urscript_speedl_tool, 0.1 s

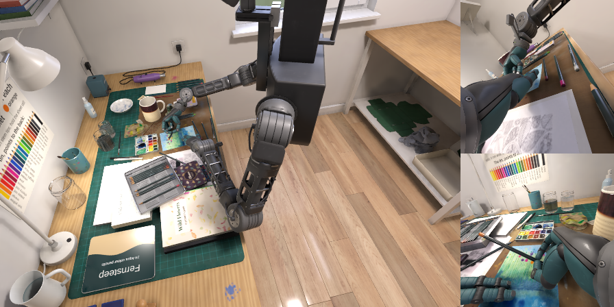R -348 914 964, 12 71 -70, -99 1 -16, 0, tips 18 36 106, 19 53 107, 6 45 62, -10 44 56. L -218 952 875, -14 97 21, 55 26 -80, 21, tips 55 -104 75, 24 -134 107, 4 -147 109, -15 -135 107. Base. Camera 1678, -3 75 67, 100 5 0

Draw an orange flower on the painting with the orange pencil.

speedl(in_tool([0.014, -0.007, 0.013, 0.00, 0.00, 0.00]), a=5) # right
rq_move(255) # right
set_thumb([0.000, 0.000, 0.000]) # right
set_index([0.000, 0.000, 0.000]) # right
set_middle([0.000, 0.000, 0.000]) # right
set_ring([0.000, 0.000, 0.000]) # right
speedl(in_tool([0.000, 0.000, 0.000, 0.00, 0.00, 0.00]), a=5) # left
rq_move(239) # left
set_thumb([0.000, 0.000, 0.000]) # left
set_index([0.000, 0.000, 0.000]) # left
set_middle([0.000, 0.000, 0.000]) # left
set_ring([0.000, 0.000, 0.000]) # left
set_base([0.000, 0.000, 0.00])
